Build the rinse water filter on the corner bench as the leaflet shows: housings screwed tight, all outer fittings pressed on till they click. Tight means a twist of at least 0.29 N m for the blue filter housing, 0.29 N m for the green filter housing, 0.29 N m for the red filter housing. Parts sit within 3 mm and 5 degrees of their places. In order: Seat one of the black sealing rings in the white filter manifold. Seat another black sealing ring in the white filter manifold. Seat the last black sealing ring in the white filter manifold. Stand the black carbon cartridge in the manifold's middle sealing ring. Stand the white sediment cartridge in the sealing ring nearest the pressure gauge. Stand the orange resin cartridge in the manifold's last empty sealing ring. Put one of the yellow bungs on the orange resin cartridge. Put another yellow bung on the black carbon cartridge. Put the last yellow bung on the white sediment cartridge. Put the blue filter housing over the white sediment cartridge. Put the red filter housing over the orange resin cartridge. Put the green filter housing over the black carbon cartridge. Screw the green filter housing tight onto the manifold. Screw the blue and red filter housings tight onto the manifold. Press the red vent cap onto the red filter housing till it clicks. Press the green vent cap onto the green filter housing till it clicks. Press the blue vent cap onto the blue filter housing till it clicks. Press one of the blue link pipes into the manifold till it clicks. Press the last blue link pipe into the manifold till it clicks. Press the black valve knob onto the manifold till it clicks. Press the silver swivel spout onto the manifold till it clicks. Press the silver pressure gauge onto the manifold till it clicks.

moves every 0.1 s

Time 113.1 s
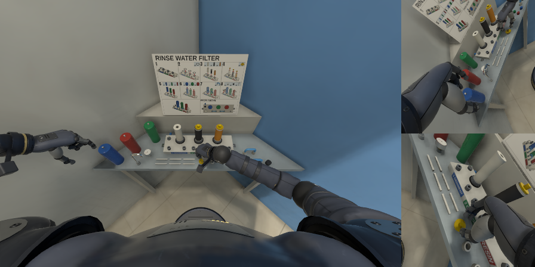C555 R507676326500600500436500577027t515526625i523568625m507568626r490540566l478539559e593623268 L394618304500600500438500422043t515492625i515414626m506456574r490460566l479461560e372528220 E500555

R500513500
R500507499
hold
hold
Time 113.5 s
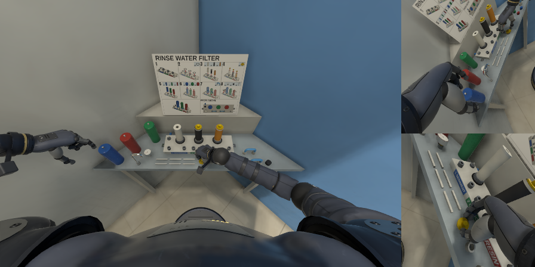C555 R507680326500600500436500577027t515526625i523568625m507568626r490540566l478539559e592623268 L394618304500600500438500422043t515492625i515414626m506456574r490460566l479461560e372528220 E500555

Rt500506500i500496500m500495500
Ri500495500m500494500
Rt500506500i500495500m500494500
Rt500505500i500495500m500494500
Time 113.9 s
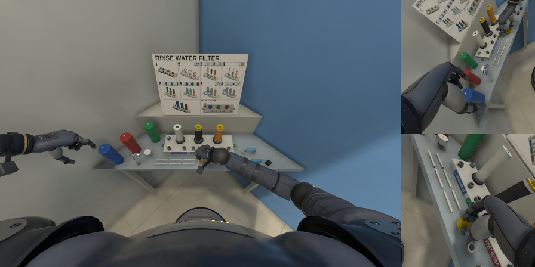C555 R507680326500600500436500577015t515532625i523563625m507562626r490540566l478539559e592623268 L394618304500600500438500422043t515492625i515414626m506456574r490460566l479461560e372528220 E500555

Rt500505500i500495500m500494500
Rt500505500i500495500m500494500
Rt500501500i500494500m500494500
Rt500500499i500494500m500499499
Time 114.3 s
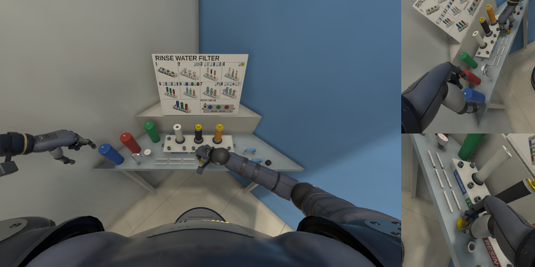C555 R507680326500600500436500577008t515533625i524557626m507556627r490540566l478539559e592623268 L394618304500600500438500422043t515492625i515414626m506456574r490460566l479461560e372528220 E500555

Rt500507498i500499499m500497498
Rt501513496i499499498m499496497r500501498l501500498
R500499500t501510498i499500499m499497499r500500497
R500494500i499498499r500500497l501500497
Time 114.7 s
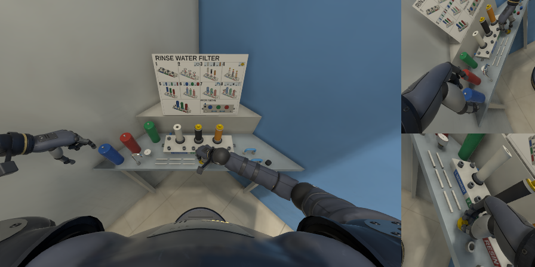C555 R507679325500600500436500577006t515536625i524558626m506556626r490540564l479539557e592623268 L394618304500600500438500422043t515492625i515414626m506456574r490460566l479461560e372528220 E500555

R500489500t500507498i500496499m500497499r500500497
R500488500t500506498l500500498
R500489500
R500493500m500496498r500501498l500501499
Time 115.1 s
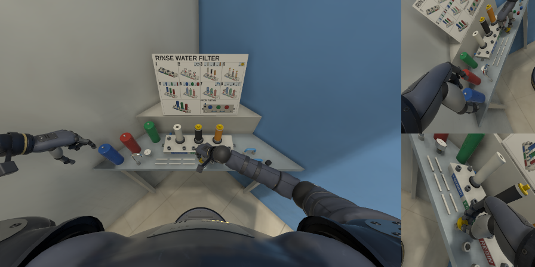C555 R507674325500600500436500577006t515536625i524558626m506556626r490540561l479540555e593623268 L394618304500600500438500422043t515492625i515414626m506456574r490460566l479461560e372528220 E500555

hold
hold
R500489500e503496505
R500476501e505493508
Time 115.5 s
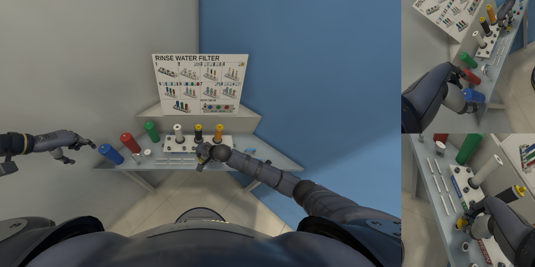C555 R506671326500600500436500577006t515536625i524558625m506556626r490541560l479540555e594622269 L394618304500600500438500422043t515492625i515414626m506456574r490460566l479461560e372528220 E500555

R501463501e505492511
R500453500e504490514
R500446500
R499444502t501508498i499496499r500501499l500500499
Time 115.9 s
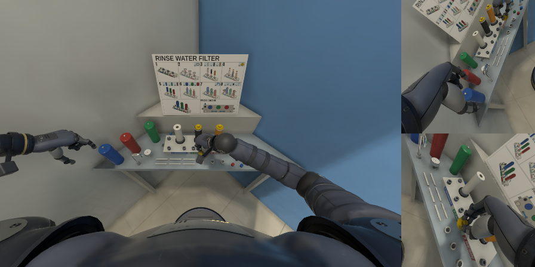C555 R507650326500600500436500577006t515536625i524557625m506556626r490541560l479540555e595618275 L394618304500600500438500422043t515492625i515414626m506456574r490460566l479461560e372528220 E500555

R491448509499500500500t501509498r500501498
R481456519l500501498
R471474530t500508498
R463491538t500506498m500497499
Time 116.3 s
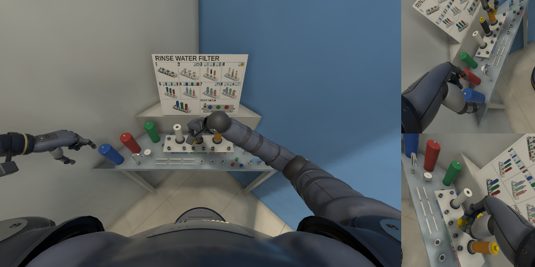C555 R497634336500600500436500577006t515536625i524558626m506556626r490542558l478541553e586613288 L394618304500600500438500422043t515492625i515414626m506456574r490460566l479461560e372528220 E500555

R459499541l501499501
R459500540t500507498
R461501539t501508497m500496498
R464502536t501509497i498495498l500501499
